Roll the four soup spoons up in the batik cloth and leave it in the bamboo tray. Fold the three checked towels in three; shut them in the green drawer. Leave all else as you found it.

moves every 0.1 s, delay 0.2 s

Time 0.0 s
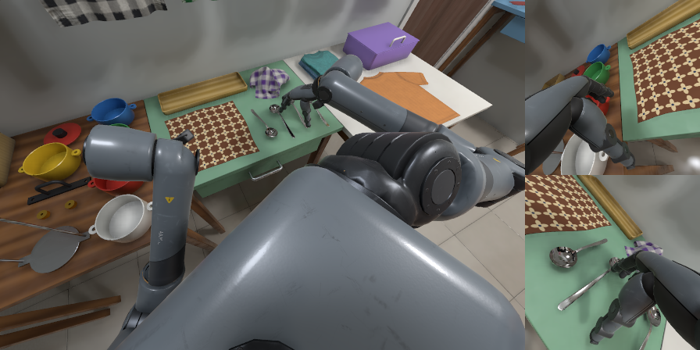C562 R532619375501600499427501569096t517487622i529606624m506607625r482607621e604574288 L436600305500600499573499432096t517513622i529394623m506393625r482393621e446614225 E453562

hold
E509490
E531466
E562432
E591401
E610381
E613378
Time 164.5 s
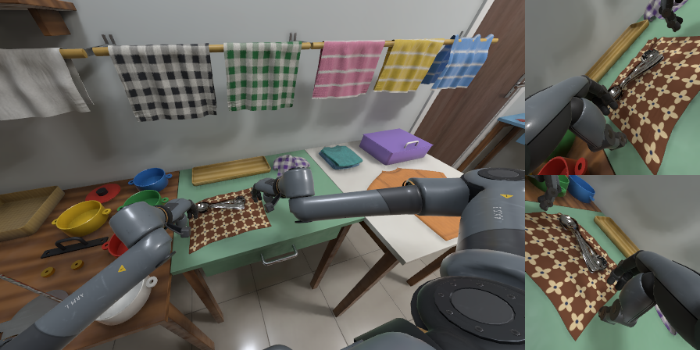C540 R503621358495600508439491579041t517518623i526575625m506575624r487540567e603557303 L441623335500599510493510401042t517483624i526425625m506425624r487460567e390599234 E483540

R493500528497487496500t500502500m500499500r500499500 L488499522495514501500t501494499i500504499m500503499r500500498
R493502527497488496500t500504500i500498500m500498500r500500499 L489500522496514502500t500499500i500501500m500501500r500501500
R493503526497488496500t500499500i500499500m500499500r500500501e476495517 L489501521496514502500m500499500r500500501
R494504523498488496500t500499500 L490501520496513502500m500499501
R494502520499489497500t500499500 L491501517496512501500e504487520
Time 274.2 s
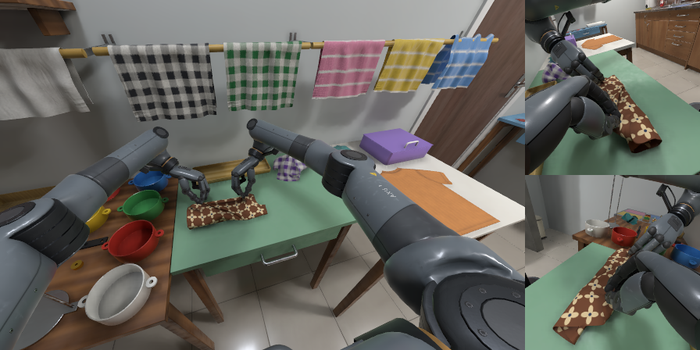C540 R487619366507588454406490467000t518544621i524556624m506554624r486543556e548563325 L444619354520588457403510476000t518454620i524446624m506445624r486457557e415562286 E483540

R500500500
L500500500499500500500
hold
hold
hold
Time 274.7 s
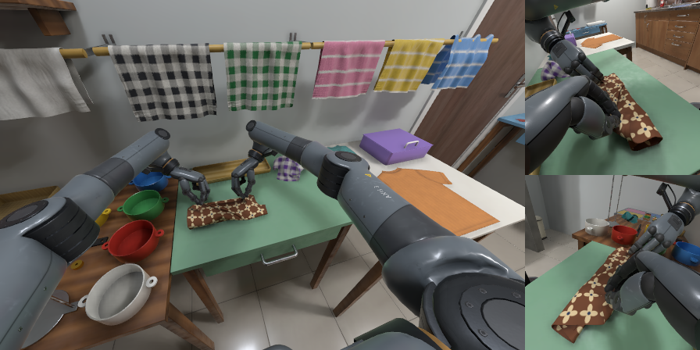C540 R487620367508588453406491467000t518544621i524556624m506554624r486543556e545564325 L444620354520588456403510476000t518454620i524446624m506445624r486457557e419562288 E483540

hold
hold
hold
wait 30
R500502501 L499502501
R500504503 L499504503501500500500
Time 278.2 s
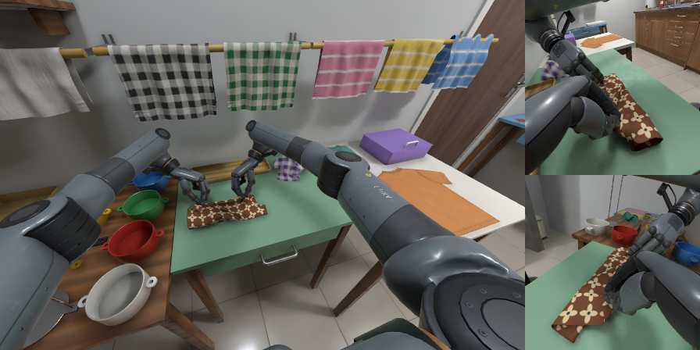C540 R487620367508588453406491467000t518544621i524556624m506554624r486543556e545564325 L444620354519588456403509476000t518454620i524446624m506445624r486457557e419562288 E483540

R499507504501500501500 L499506505502500500500
R499509504 L499508503e525501509
R499510503501500500500 L502510500500501500500e520508504
R499509501501500500500 L501511500501501501500e505515499
R500509500502500500500 L499511500e497519494
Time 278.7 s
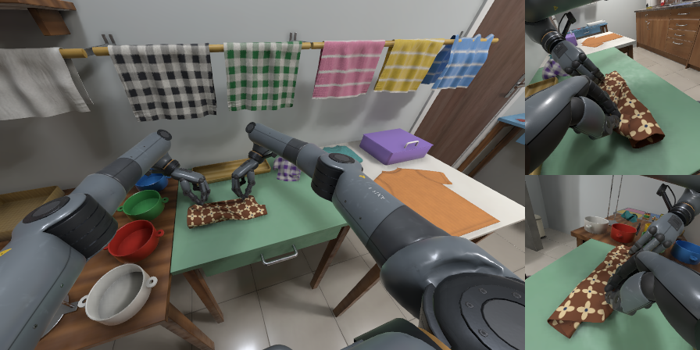C540 R487623368507588454406490467000t518544621i524556624m506554624r486543556e541565324 L444623356520589458403510476000t518454620i524446624m506445624r486457557e427563290 E483540

R500509500 L498509500501499501500e495519494
R500507501 L498508501501499501500e501509497
R500505500e495499498 L499505501e508496502
R500502500501500501500e499498500 L500502501501500500500e508493504
Le503497501
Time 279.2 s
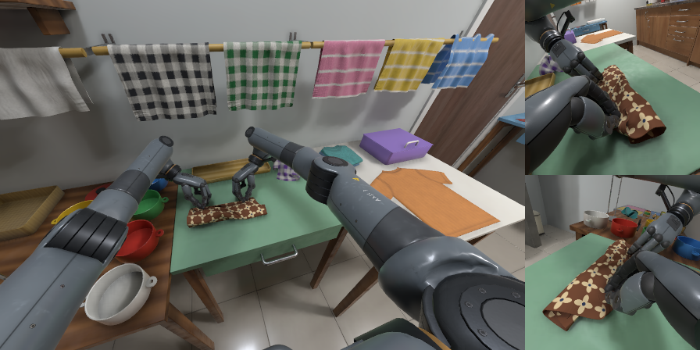C540 R487627369507589456406491467000t518544621i524556624m506554624r486543556e538566324 L444628356519589459403509476000t518454620i524446624m506445624r486457557e427570289 E483540

hold
hold
hold
hold
R500500500
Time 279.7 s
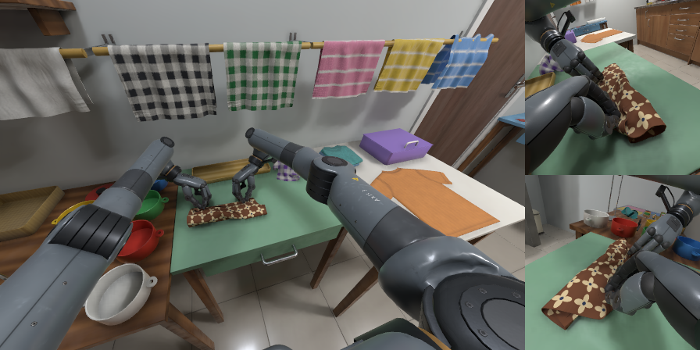C540 R487628369506590456406490467000t518544621i524556624m506554624r486543556e539566324 L444629356519590460403510476000t518454620i524445624m506445624r486457557e429569290 E483540

Lt502485493
R500500500t501512495i499491497m500493497r500499502 Lt501490496i499507497m500507496r500501502e506493503
R501500501t500499500i500498499m500500499r500497506 L499499499t500503501i500500499m500500499r500502506
R502499502t499488502i501506500m500508501r500499507 L498499500t499514503i501492501m500493501r500502508
R502499502t499490502i500503500m500506501r500500507 L497499500501500501500t499513503i500496501m500496501r500502507
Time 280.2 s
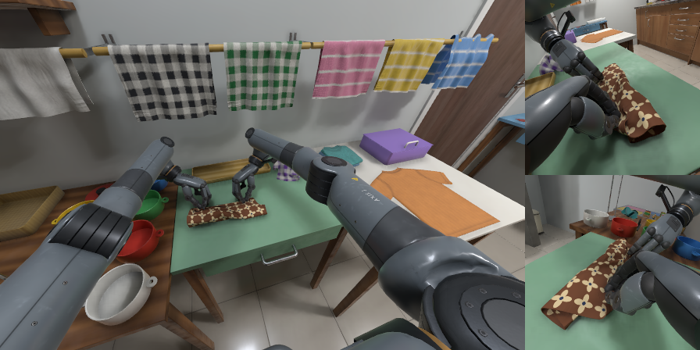C540 R487628369506590456406490467000t518544621i524556624m506554624r486543557e539566324 L444629356519590460403510476000t518454620i524445624m506445624r487458557e430567290 E483540

R501499502501500500500t499486502i501508501m500510501r500500505 L496500501t499516502i501492501m500491501r500500504e493506496
R501499502t500494501i500503500m500504500 L498498501501500500500t499506501i500497500m500497500e482518493
R502499501t500492500i501507500m500507500 L497500500t500507500i501493500m500493500e489511494
Rt500494500i501507500m500506500 Lt500506500i501493500m500493500e500498500
R501500500t500495500
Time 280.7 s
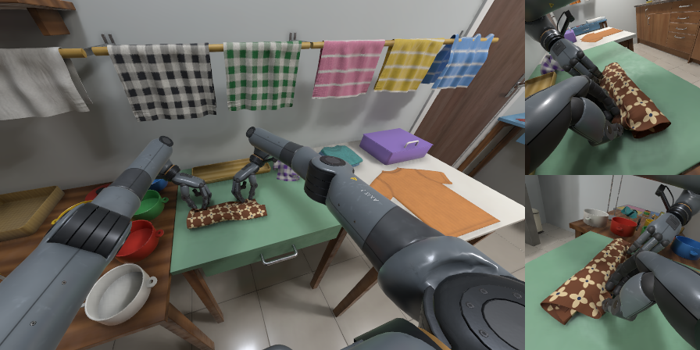C540 R488628370506590457406491467017t517530624i525563625m506564624r487541566e537566323 L442628356518590461403509476018t517471624i525437625m506436625r487460566e428569289 E483540

hold
hold
hold
hold
hold
